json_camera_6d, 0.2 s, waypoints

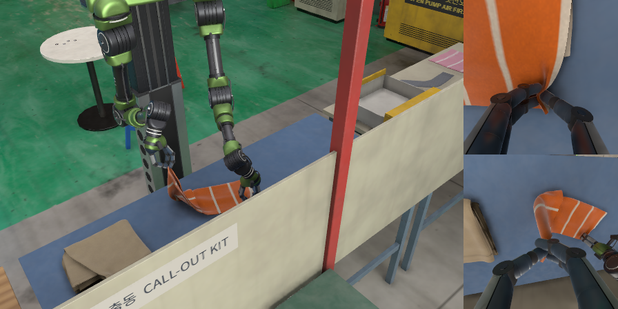R -268 48 1800, 29 80 52, 73 -54 42, 0, tips 0 2 141, 12 0 144, -12 15 145. L 77 202 1977, -3 82 58, 99 -6 14, 0, tips 0 6 144, 12 -7 145, -12 -7 145. Base. Camera 1367, -4 -80 -60
{"right": {"position": [-0.268, 0.048, 1.800], "rotation": [-0.617, -0.258, 0.744, 0.732, -0.536, 0.421], "gripper": 0.000, "thumb": [0.000, 0.002, 0.141], "index": [0.012, 0.000, 0.144], "middle": [-0.012, 0.015, 0.145]}, "left": {"position": [0.077, 0.202, 1.977], "rotation": [-0.148, -0.576, 0.804, 0.988, -0.059, 0.139], "gripper": 0.000, "thumb": [0.000, 0.006, 0.144], "index": [0.012, -0.007, 0.145], "middle": [-0.012, -0.007, 0.145]}, "base": [0.000, 0.000, 0.000]}

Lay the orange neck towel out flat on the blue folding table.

{"right": {"position": [-0.271, 0.042, 1.799], "rotation": [-0.617, -0.215, 0.757, 0.695, -0.600, 0.396], "gripper": 0.000, "thumb": [0.000, 0.024, 0.125], "index": [0.012, -0.019, 0.132], "middle": [-0.012, -0.005, 0.136]}, "left": {"position": [0.077, 0.174, 1.964], "rotation": [-0.156, -0.542, 0.826, 0.986, -0.032, 0.165], "gripper": 0.000, "thumb": [0.000, -0.025, 0.123], "index": [0.012, 0.018, 0.133], "middle": [-0.012, 0.018, 0.132]}, "base": [0.000, 0.000, 0.000]}
